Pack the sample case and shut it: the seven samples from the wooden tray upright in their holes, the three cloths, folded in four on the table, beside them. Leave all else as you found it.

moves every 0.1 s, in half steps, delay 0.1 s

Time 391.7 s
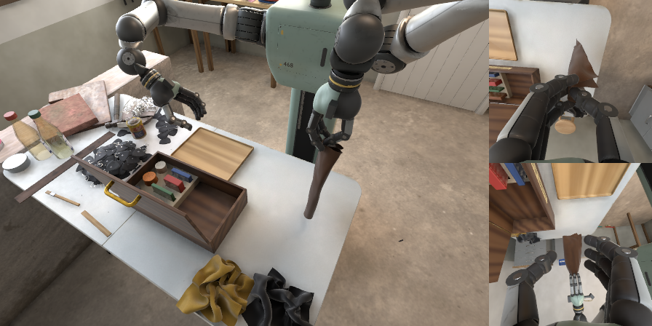C548 R456623409567567469546495589044t500469645i523530647m500530646r477530647e417577509 L543607361495600502586506449000t500508645i523503644m500492650r477502644e620529382

hold
L504500501
hold
hold
hold
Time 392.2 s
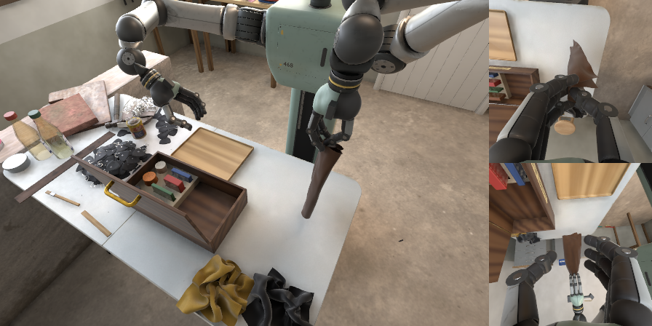C548 R456623409567567469546495589044t500469645i523530647m500530646r477530647e417577509 L543607361496600502586505449000t500508645i523503644m500492650r477502644e619528382

hold
hold
hold
hold
hold
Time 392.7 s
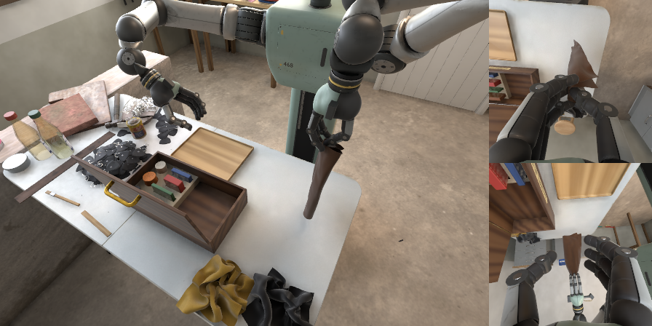C548 R456623409567567469546495589044t500469645i523530647m500530646r477530647e417577509 L543607361496600502586505449000t500508645i523503644m500492650r477502644e620528382

hold
hold
L507502496501500504500
L513508491502500509500
L521514485502500513500
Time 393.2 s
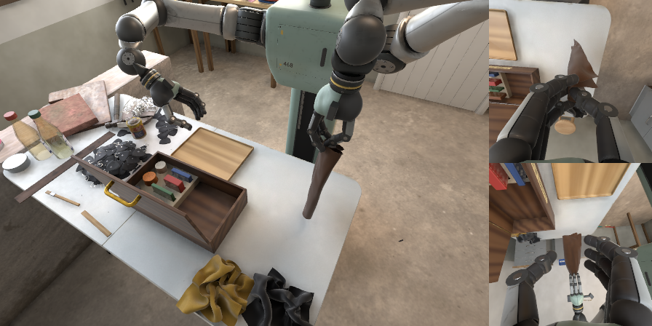C548 R455623409568567469546495589044t500469645i523530647m500530646r477530647e417577509 L544607360494600503586507449000t500508645i523503644m500492650r477502644e621529381

L526518483502500513500
L528520483503500511500
L526522485503500509500
L526522485504500507500
L526524485505500506500
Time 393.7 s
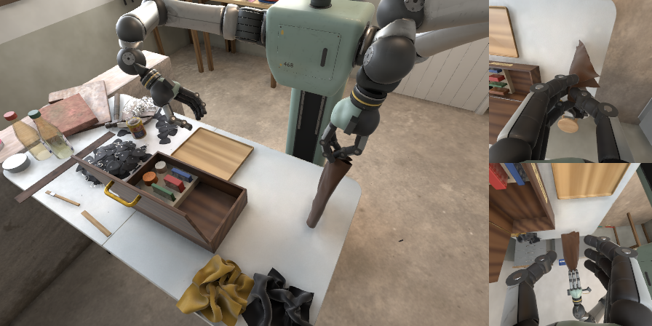C548 R456623409567567469546495589044t500469645i523530647m500530646r477530647e417577509 L550613356483598506584517449000t500508645i523503644m500492650r477502644e633537378

L525524487505500506500
L523524486505500506500
L523524486504500507500e524522497
L525526487504500507500
L525524487
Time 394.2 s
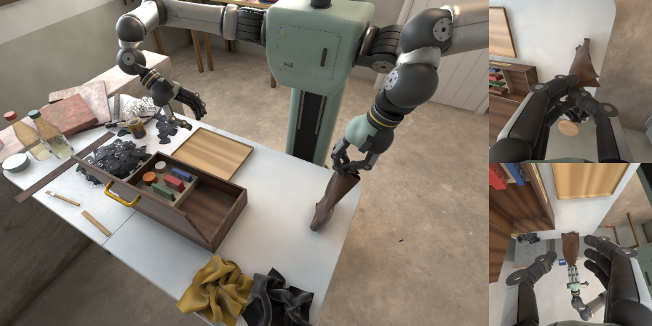C548 R456623409567567469546495589044t500469645i523530647m500530646r477530647e417577509 L556620352478597510583524450000t500508645i523503644m500492650r477502644e641544377

L523524486
L523524486
L523524486
L523524486502500499500
L525524487e508528488
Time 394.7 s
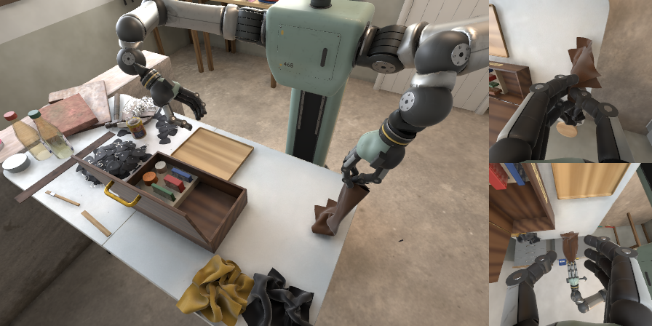C548 R456623409567567469546495589044t500469645i523530647m500530646r477530647e417577509 L562627348477597511583526450000t500508645i523503644m500492650r477502644e646549376

L524524489
L522524488
L522524488
L525524487
L525524487
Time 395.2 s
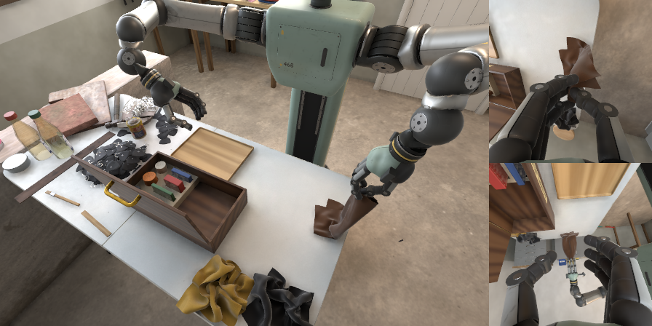C548 R456623409567567469546495589044t500469645i523530647m500530646r477530647e417577509 L568634345477597512583526451000t500508645i523503644m500492650r477502644e649555375

L522524488
L522524488
L522524488
L522524488501500498500
L522524488
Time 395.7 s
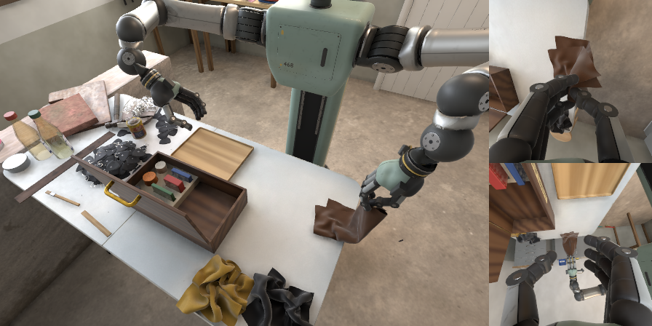C548 R456623409567567469546495589044t500469645i523530647m500530646r477530647e417577509 L574641341477597512583526451000t500508645i523503644m500492650r477502644e652560375

L524524489e507522496
L522522488e509524497
L519518491502500501500
L514514496
L507506498
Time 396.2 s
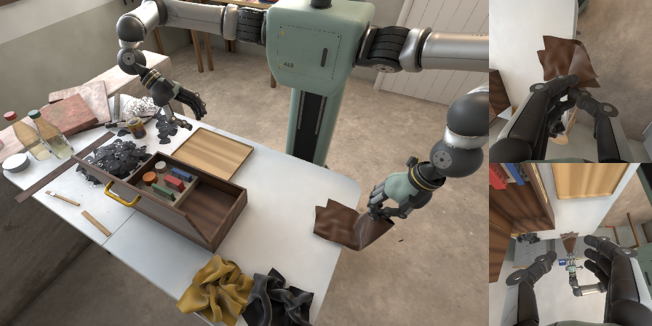C548 R456623409567567469546495589044t500469645i523530647m500530646r477530647e417577509 L580647338478597513583526451000t500508645i523503644m500492650r477502644e654565374

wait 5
L499498502
hold
hold
hold
R516504494502500501500
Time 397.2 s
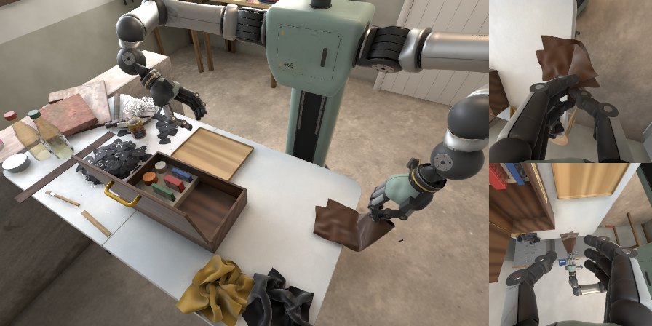C548 R456623409567567469546495589044t500469645i523530647m500530646r477530647e417577509 L580648337478597513583526451000t500508645i523503644m500492650r477502644e654565374

R533510487503498503500
R551514478505498506500 L501500502
R563518473506500506500
R569522473506498506500
R569520473506498506500e502486444
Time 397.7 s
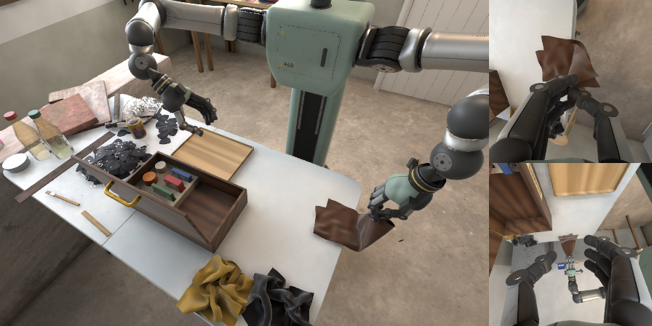C548 R466627404565570472545493589044t500469645i523530647m500530646r477530647e416577503 L580648338478597513583526451000t500508645i523503644m500492650r477502644e654565374

R569522471506498506500
R567522472506500506500
R567522472507500504500
R567522472507498504500
R567524472506498506500
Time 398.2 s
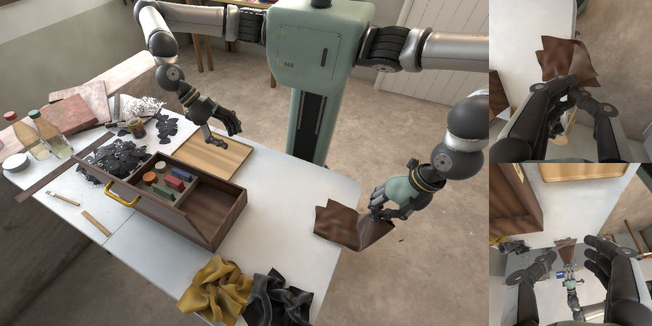C548 R484633396562576478544489589044t500469645i523530647m500530646r477530647e418574487 L580648338478597513583526451000t500508645i523503644m500492650r477502644e654565374

R564524474506498506500
R566524474506498506500e525492424
R566526474506498506500e530492423
R564526474506500506500e531496426
R564528475506500506500
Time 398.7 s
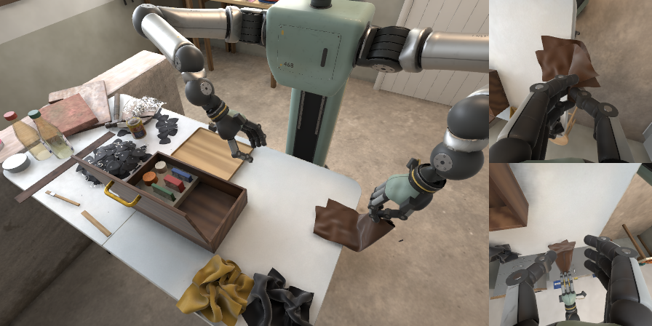C548 R502641389557581485543486589044t500469645i523530647m500530646r477530647e424572466 L580648338478597513583526451000t500508645i523503644m500492650r477502644e654565374

R564530475506498506500
R562532475506498506500
R562534475507498504500
R562534475506500506500
R561534477506500506500
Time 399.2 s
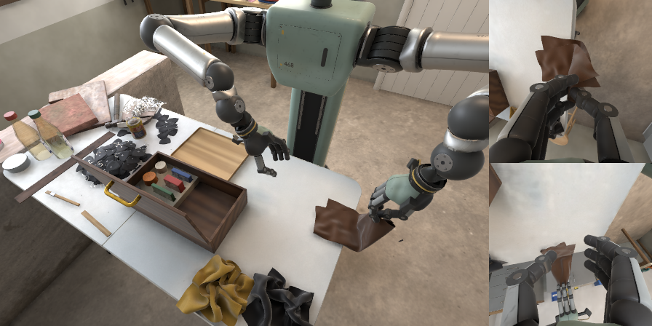C548 R520650381553585492543482589044t500469645i523530647m500530646r477530647e435574447 L580648337478597513583526451000t500508645i523503644m500492650r477502644e654565374

R561534477506498506500
R559534476506498506500e564508440
R561536477506498506500e567506443
R561534477506498506500
R559534478506498506500
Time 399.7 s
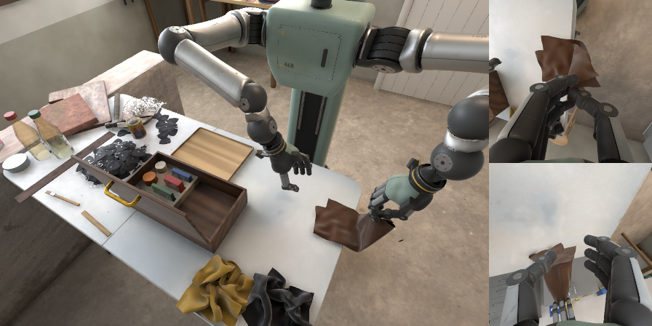C548 R536660375547588499542479588044t500469645i523530647m500530646r477530647e452576430 L580648338478597513583526451000t500508645i523503644m500492650r477502644e654565374

R548528481
R533518487503500503500
R516508496
hold
R499498502
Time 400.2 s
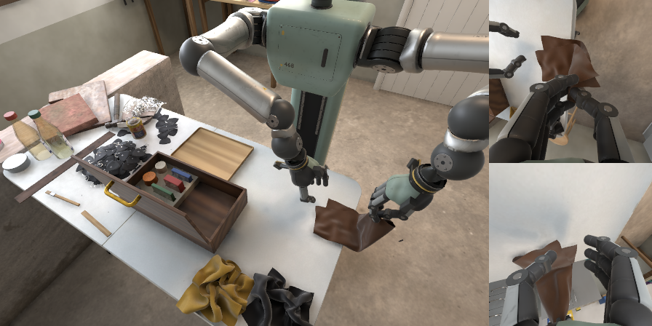C548 R548666370544590503542476587044t500469645i523530647m500530646r477530647e465580421 L580648337478597513583526451000t500508645i523503644m500492650r477502644e654565374

R499498502
hold
hold
R497498503
hold
hold
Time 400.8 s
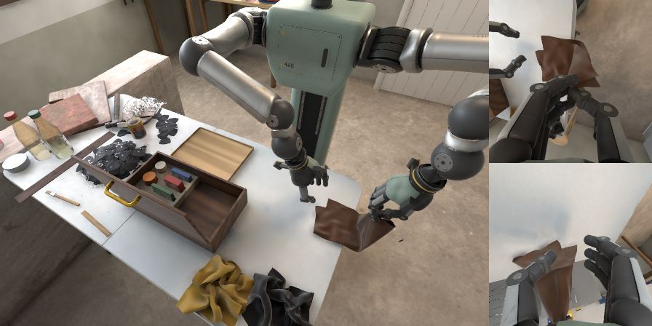C548 R547666370544590503542476587044t500469645i523530647m500530646r477530647e465580421 L580648337478597513583526451000t500508645i523503644m500492650r477502644e654565374

hold
R504502501
R511506499
R517512499
R521514500
R521518500
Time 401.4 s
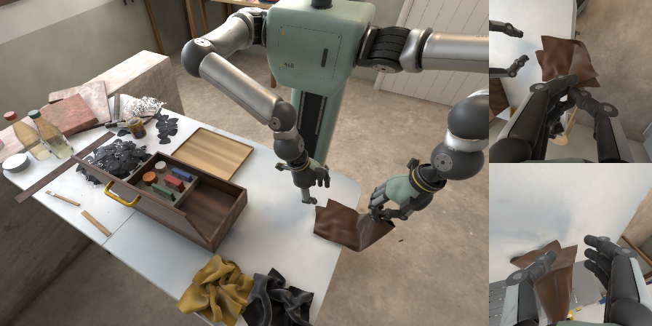C548 R549668369544590503542476587044t500469645i523530647m500530646r477530647e467581420 L580648338478597513583526451000t500508645i523503644m500492650r477502644e654565374

R515520500
R508518500
R501514502
R499506502
hold
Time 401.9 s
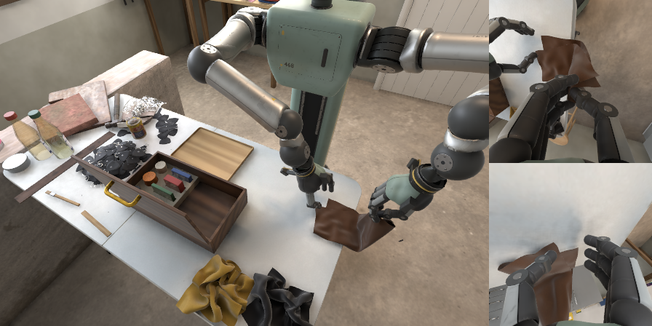C548 R553673369544590503542476587044t500469645i523530647m500530646r477530647e470584419 L580648337478597513583526451000t500508645i523503644m500492650r477502644e654565374

hold
hold
R506504502
R511508499
R509510498
R502508501
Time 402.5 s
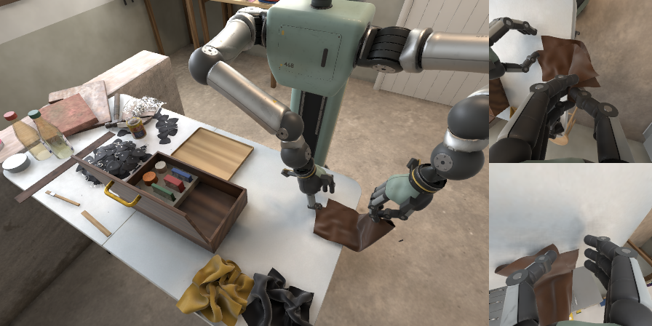C548 R554674369544590503542476587044t500469645i523530647m500530646r477530647e471585418 L580648338478597513583526451000t500508645i523503644m500492650r477502644e654565374

R499506504
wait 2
R501502504t500498500
R501500504
R502500507t500497501
R503500509
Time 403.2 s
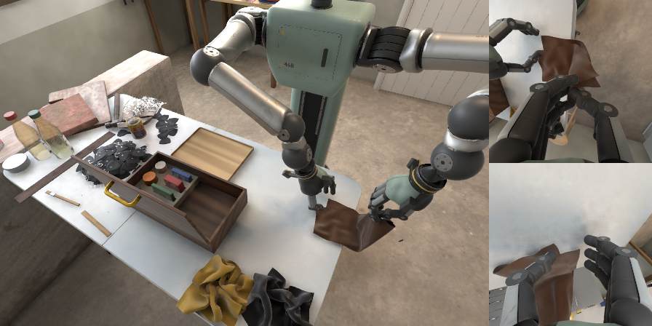C548 R555675368544590502542477588043t500469644i523530647m500530646r477530647e472586418 L580648338478597513583526451000t500508645i523503644m500492650r477502644e654565374

R506500514
R507500517
R507502517
R507502517
R509502517
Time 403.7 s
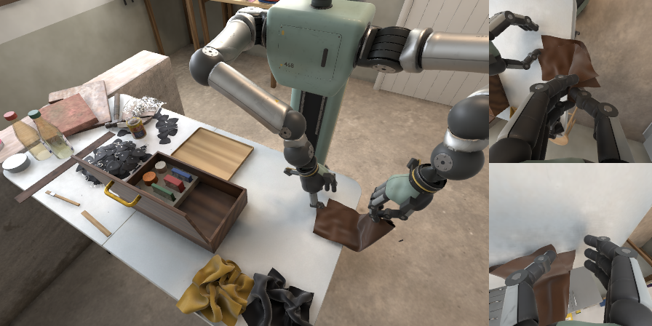C548 R556675371544590502543477588045t500467645i523530647m500530646r477530647e471586418 L580648338478597513583526451000t500508645i523503644m500492650r477502644e654565374

R509502517t500501500
R509500517
R507500517
R507500517t500501500
R507500517
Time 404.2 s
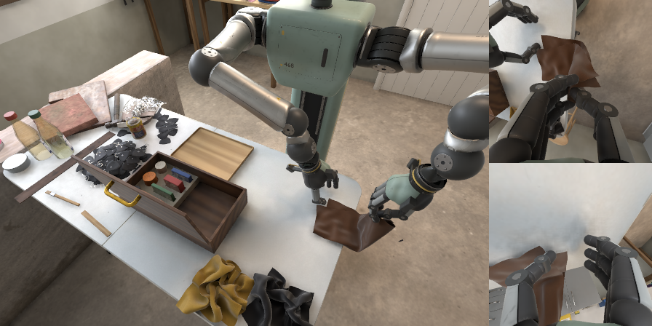C548 R558675374544590502542477588045t500467645i523530647m500530646r477530647e471586418 L580648338478597513583526451000t500508645i523503644m500492650r477502644e654565374

R507500517t500502500
R508500515
R506500514
R505500510
Rt500501499
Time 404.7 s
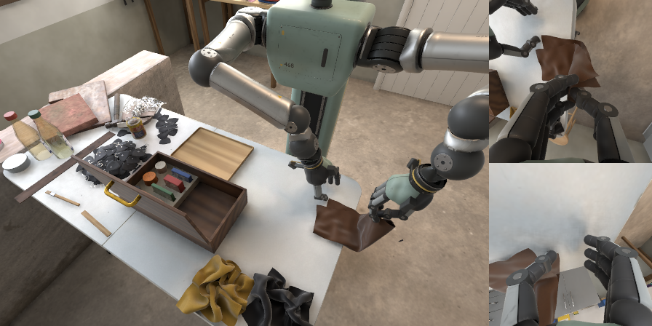C548 R560675378544590503542477588043t500469645i523530647m500530646r477530647e470587418 L580648338478597513583526451000t500508645i523503644m500492650r477502644e654565374

R501500504
hold
Rt500499500
R499496502
R499486502497502503500
R498472499496502507500
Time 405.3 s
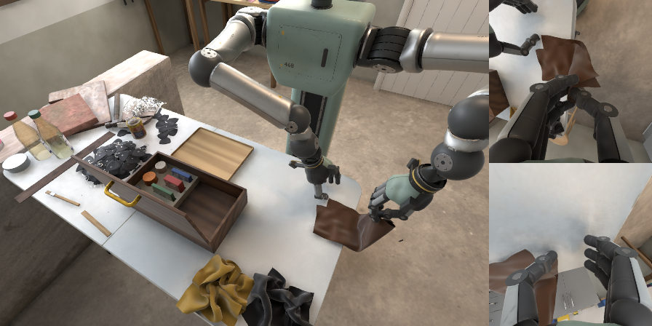C548 R561675378544590503542476588043t500470644i523530647m500530646r477530647e470587418 L580648338478597513583526451000t500508645i523503644m500492650r477502644e654565374

R493464489495504511500
R485464479492504512500e520456498
R476474468492504514500
R472486460491506516500
R471492458491506516500
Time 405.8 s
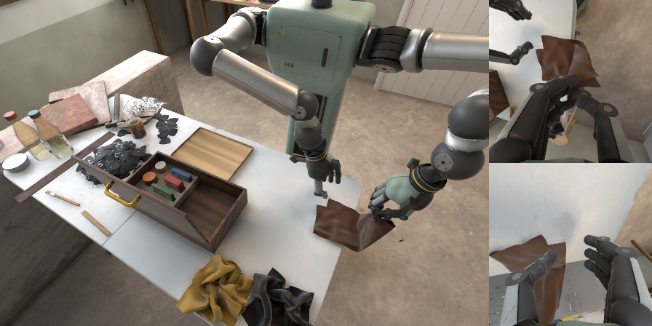C548 R557668373535594496547486587043t500469645i523530647m500530646r477530647e474577418 L580648338478597513583526451000t500508645i523503644m500492650r477502644e654565374

R473494458492504514500
R477496466493504510500
R484498476493504508500
R491498489
hold
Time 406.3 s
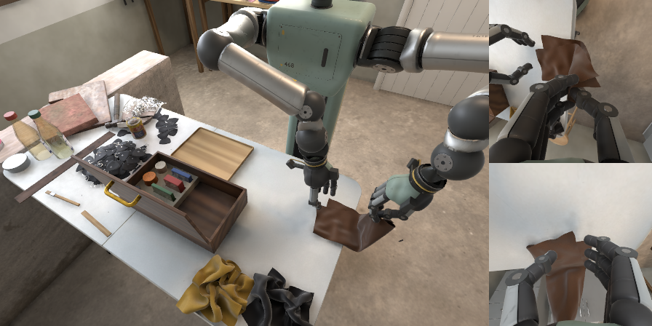C548 R551667362523596488552498586043t500469645i523530647m500530646r477530647e479574417 L580648337478597513583526451000t500508645i523503644m500492650r477502644e654565374

R499498504
R499498504
hold
Rt500507502i500497502m500496502r500497502
Rt500529503i500494506m500491506r500492505
Rt500550497i500489508m500487508r500484508
Rt500564483i500480505m500480506r500482506
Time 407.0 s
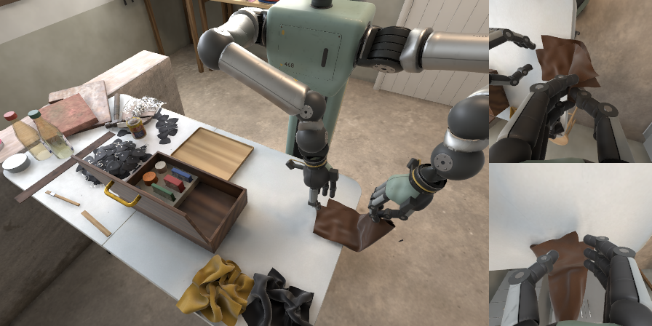C548 R550666362523597487552499585034t500475647i523528649m500528649r477528649e479573417 L580648338478597513583526451000t500508645i523503644m500492650r477502644e654565374

Rt500550482i500485503m500487503r500485503
Ri500491501
Rt500516490i500495500m500488499r500497500
Rt500510493i500494497m500483496r500497497
Rt500498498i500492485m500474484r500495485
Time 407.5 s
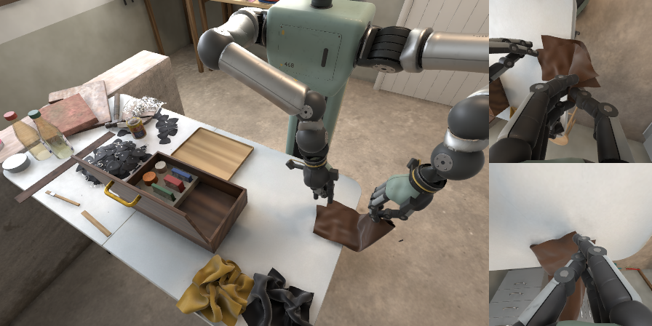C548 R550666362523597487552499585000t500520643i523512656m500531658r477511655e479573417 L580648337478597513583526451000t500508645i523503644m500492650r477502644e654565374

Rt500488500i500497467m500478466r500494467
Rt500482500i500502459m500482457r500503459
Ri500509468m500487460r500509469
Rt500487502i500509484m500488473
Rt500492500m500501492
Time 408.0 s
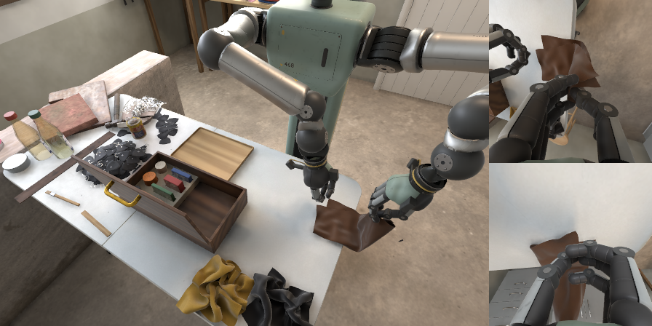C548 R550666362523597487552499585000t500506643i523505614m500514621r477505614e479573417 L580648338478597513583526451000t500508645i523503644m500492650r477502644e654565374

Rt500495501i500503498m500501496r500503498
Rt500496499m500499496
Rt500494500
Rt500494500
Rt500494500m500499499
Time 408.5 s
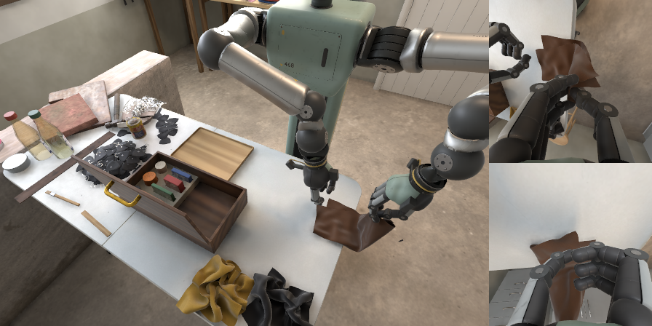C548 R550666362523597487552499585000t500498643i523511608m500513609r477511608e479573417 L580648338478597513583526451000t500508645i523503644m500492650r477502644e654565374

Rt500487505
Rt500487505
Rt500488505m500499500
Rt500487504
Rt500487503
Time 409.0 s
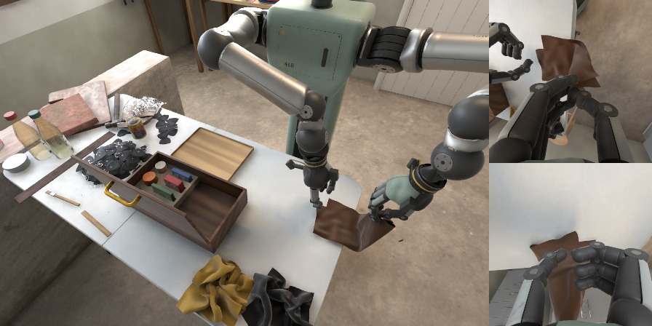C548 R550666362523597487552499585010t500484648i523511608m500512609r477511608e479573417 L580648338478597513583526451000t500508645i523503644m500492650r477502644e654565374

Rt500487503
Rt500486502
Rt500486501
Rt500486501
Rt500486500
